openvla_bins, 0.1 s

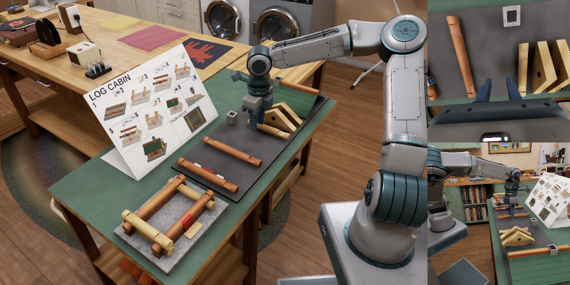R 142 -62 1047, 5 76 64, 61 -54 59, 33. Camera 721, -6 -77 -64

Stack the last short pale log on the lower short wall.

138 122 137 128 128 128 76
